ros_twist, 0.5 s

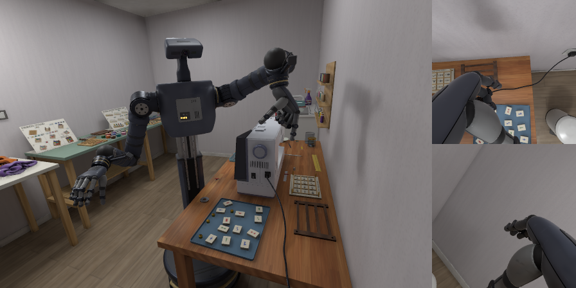R 447 -412 267, 52 -11 -85, 83 -17 53, 96, tips 15 -12 123, 21 106 124, 4 106 125, -13 107 122, -28 104 102. L 603 199 473, 12 -56 -82, -22 -82 53, 72, tips 15 12 123, 16 -105 124, 6 -44 74, -10 -40 66, -21 -39 60. Base. Camera 1172 -165 644, -92 25 -30, 29 96 -7

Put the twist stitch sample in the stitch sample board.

right_twist: {linear: {x: 0.002, y: 0.001, z: -0.001}, angular: {x: 0.00, y: 0.00, z: 0.00}}
right_gripper: {position: 0.096}
right_thumb: {thumb_x: 0.000, thumb_y: 0.000, thumb_z: 0.000}
right_index: {index_x: 0.000, index_y: 0.000, index_z: 0.000}
right_middle: {middle_x: 0.000, middle_y: 0.000, middle_z: 0.000}
right_ring: {ring_x: 0.000, ring_y: 0.000, ring_z: 0.000}
right_little: {little_x: 0.000, little_y: 0.000, little_z: 0.000}
left_twist: {linear: {x: -0.001, y: 0.003, z: -0.001}, angular: {x: 0.00, y: 0.00, z: 0.00}}
left_gripper: {position: 0.072}
left_thumb: {thumb_x: 0.000, thumb_y: 0.000, thumb_z: 0.000}
left_index: {index_x: 0.000, index_y: 0.000, index_z: 0.000}
left_middle: {middle_x: 0.000, middle_y: 0.000, middle_z: 0.000}
left_ring: {ring_x: 0.000, ring_y: 0.000, ring_z: 0.000}
left_little: {little_x: 0.000, little_y: 0.000, little_z: 0.000}
cmd_vel: {linear: {x: -0.002, y: 0.000}, angular: {z: -0.296}}
